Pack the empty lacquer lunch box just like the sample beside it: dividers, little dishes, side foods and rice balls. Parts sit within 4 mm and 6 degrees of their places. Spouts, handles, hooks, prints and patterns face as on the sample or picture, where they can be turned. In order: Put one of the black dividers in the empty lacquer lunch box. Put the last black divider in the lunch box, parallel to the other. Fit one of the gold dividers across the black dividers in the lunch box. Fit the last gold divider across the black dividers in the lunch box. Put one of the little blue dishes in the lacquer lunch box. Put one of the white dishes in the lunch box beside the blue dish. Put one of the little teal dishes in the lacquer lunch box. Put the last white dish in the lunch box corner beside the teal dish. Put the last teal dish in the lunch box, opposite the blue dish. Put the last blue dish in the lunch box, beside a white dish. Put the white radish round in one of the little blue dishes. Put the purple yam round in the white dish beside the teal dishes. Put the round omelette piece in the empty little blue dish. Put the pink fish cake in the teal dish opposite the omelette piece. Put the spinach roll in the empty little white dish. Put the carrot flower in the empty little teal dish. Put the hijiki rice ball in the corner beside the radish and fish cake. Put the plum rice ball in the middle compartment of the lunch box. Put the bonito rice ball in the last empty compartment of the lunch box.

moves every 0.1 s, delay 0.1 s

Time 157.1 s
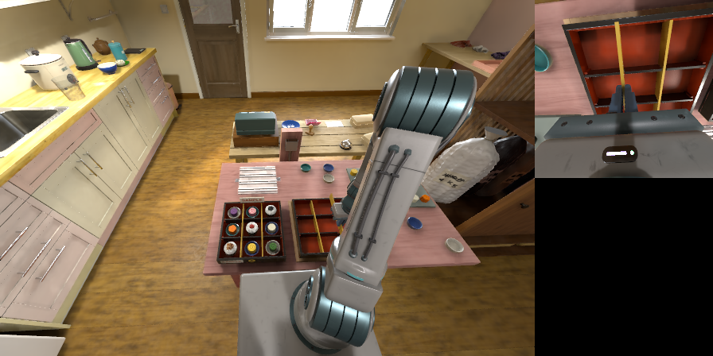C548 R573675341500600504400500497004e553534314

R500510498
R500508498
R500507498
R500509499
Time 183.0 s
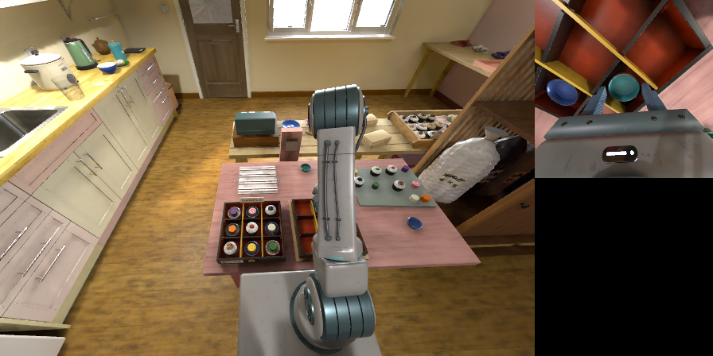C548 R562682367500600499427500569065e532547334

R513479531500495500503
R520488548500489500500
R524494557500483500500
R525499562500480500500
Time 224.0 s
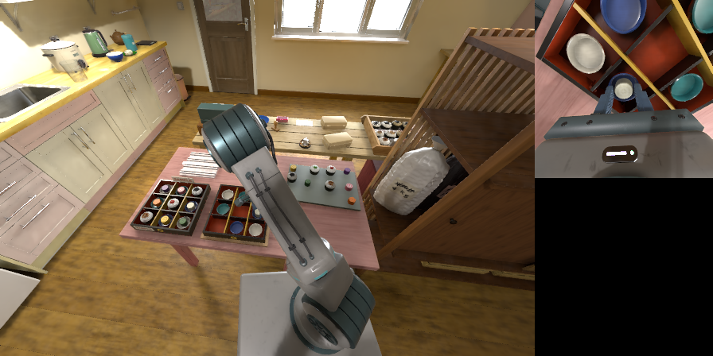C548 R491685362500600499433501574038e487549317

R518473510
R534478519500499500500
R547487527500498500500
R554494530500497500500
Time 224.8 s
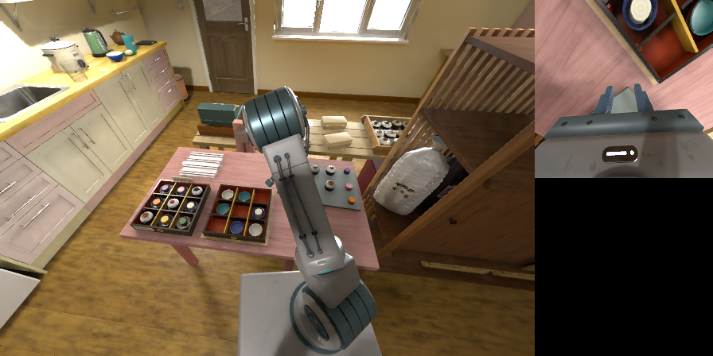C548 R524674380500600499427501568038e507548329

R556501530500494500500
R556500531500494500500
R556500531500494500503e530518523
R557500531501494500500e530520522
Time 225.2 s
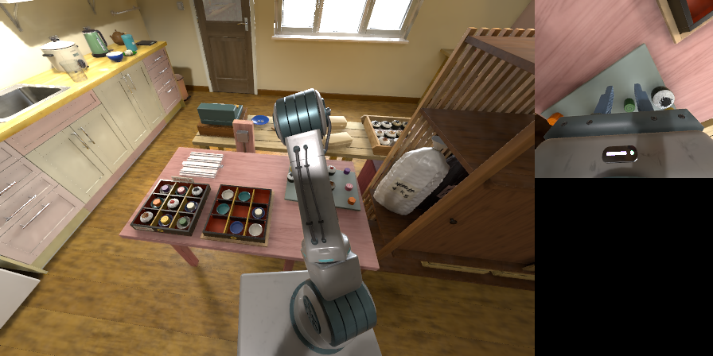C548 R548674393500600498421501561040e521555339

R556500531501494500497e533522521
R556500531501495500500
R556500531500495499500
R556500531500494499500
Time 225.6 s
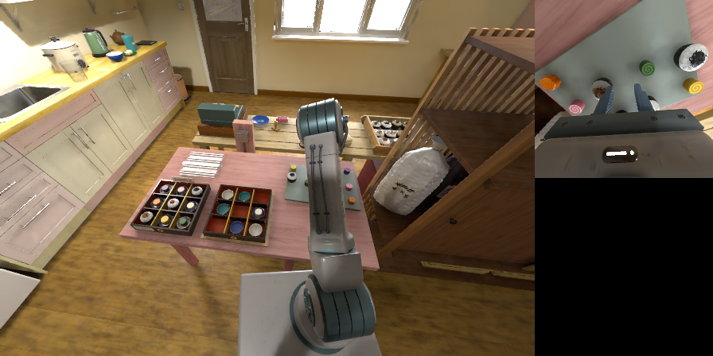C548 R572674406500600499416500555038e536565348

R556500531501494500500
R556501530501495500500
R554503530501497500503
R550507528
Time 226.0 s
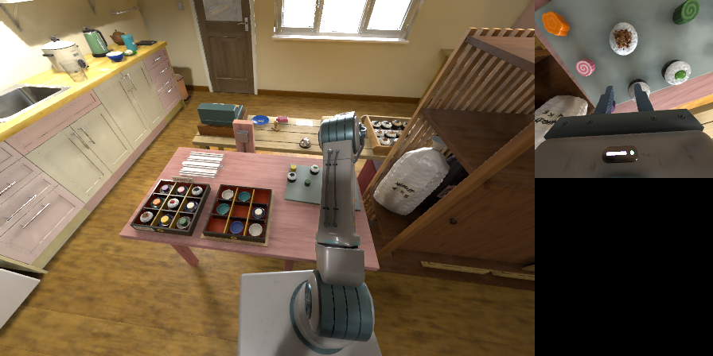C548 R596674419500600499412501548038e554582354

R537513520501499500500
R521516512501499500497
R507510506
hold
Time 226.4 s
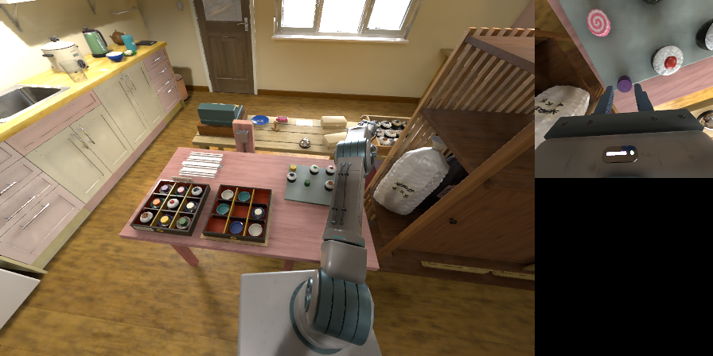C548 R610680426499600499411500546038e565597355

R500500501
hold
R500500500
R500499500500500500503
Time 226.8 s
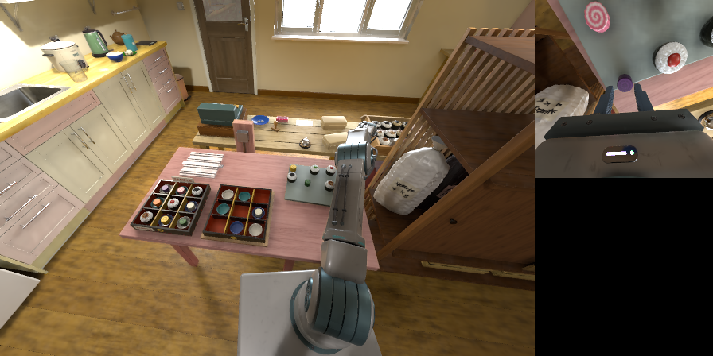C548 R610680426500600499411500547038e565597355

hold
hold
R500500500500500500497
hold
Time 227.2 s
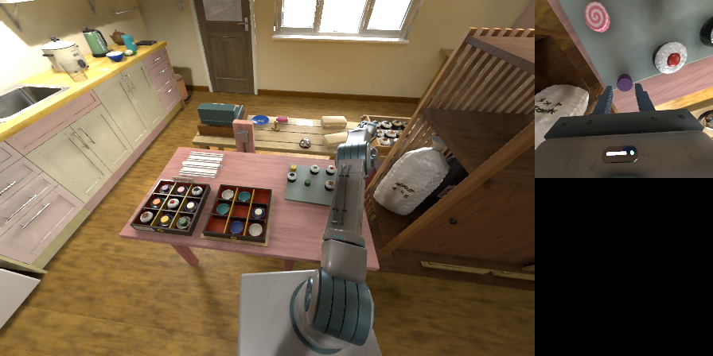C548 R610680426500600499411500547038e565597355

hold
hold
R499506499
R498511498
R498513498500500500503
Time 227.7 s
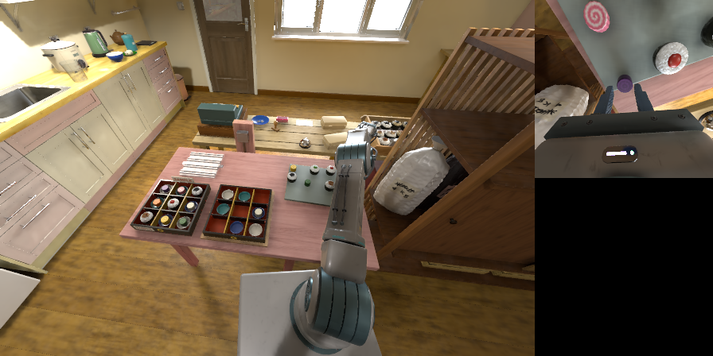C548 R610682426500600499411500546038e565598355

R499510499
R500506500500500500497
hold
R500500500
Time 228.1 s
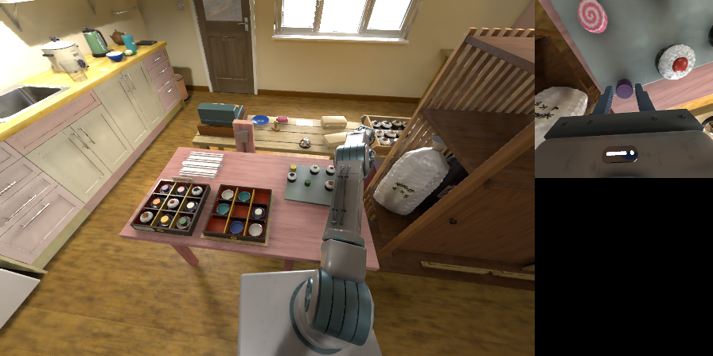C548 R609685426500600499411500546038e565599355

R500500500500500499497
hold
R500499500500500500497
hold
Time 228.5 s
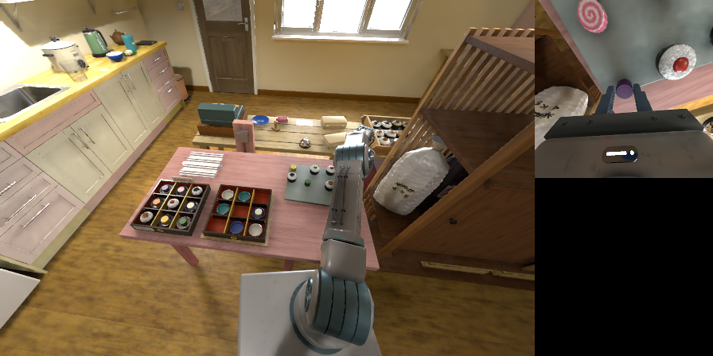C548 R609685426500600499411501546032e565599355

R500500500500500500497
hold
hold
hold
R500486500
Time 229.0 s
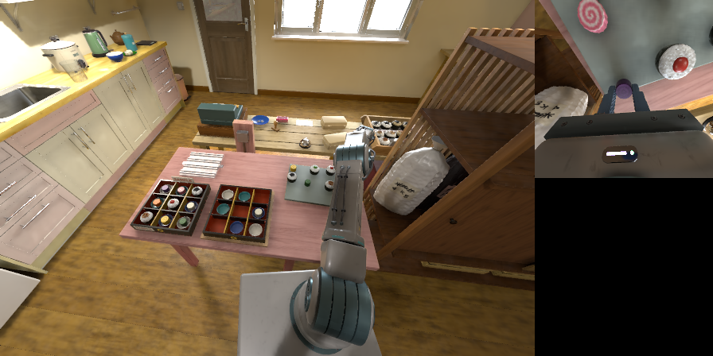C548 R609685426500600499411501547029e565599355

R499471500
R496463499
R490466498
R473476494e474468499
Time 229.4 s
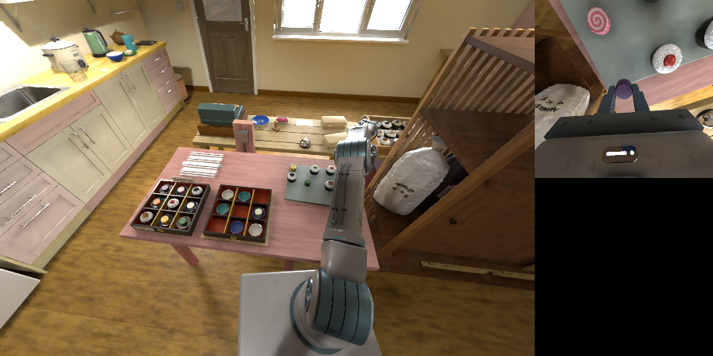C548 R608674426500600499411501547029e562590354

R455486489
R440494485
R435498483
R434500483
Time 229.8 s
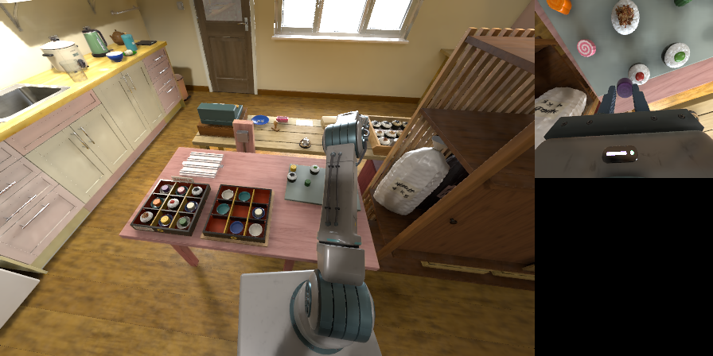C548 R588669421500600500411500547029e544573352

R434500483
R434499483
R434499483e459482486
R433500484e459485485
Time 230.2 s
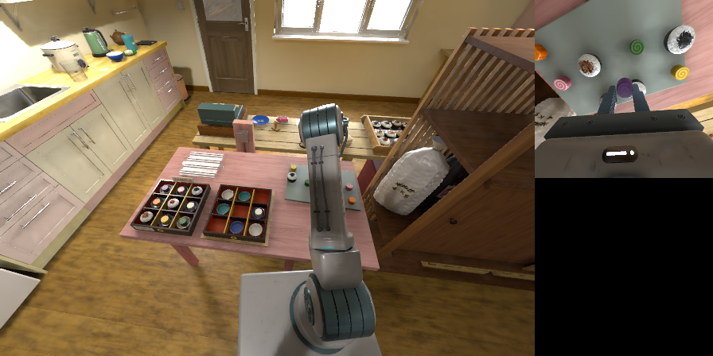C548 R560668414501600500411501546029e526562346

R433500484e462487484
R434500483e464489483
R434499483e465491483
R434499484e466493483
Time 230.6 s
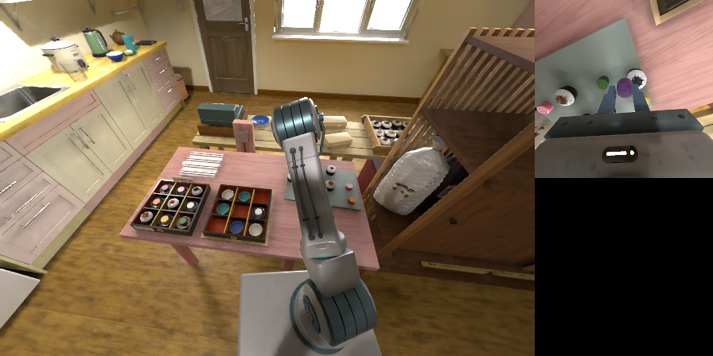C548 R532668407501600500411501546029e510557338

R434500484e467495482
R434501483499500501500e467498482
R433499483
R434499483
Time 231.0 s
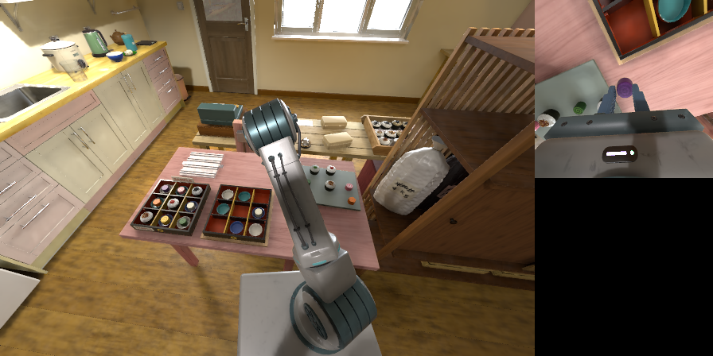C548 R503669401500600499411501546029e496556331

R434500484
R434500484
R434501483
R435504483
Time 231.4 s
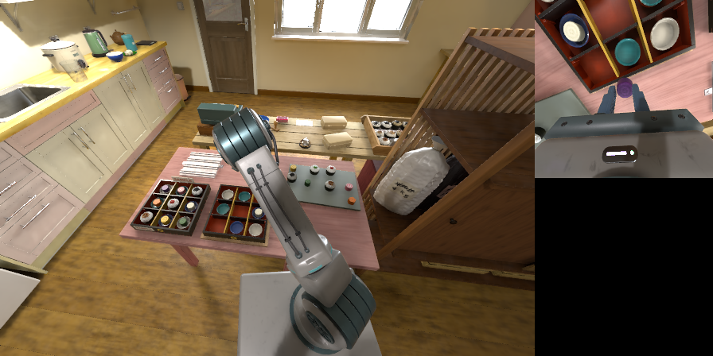C548 R475668394500600499411501546029e483558323

R440508485
R458515489
R477519494
R492514498
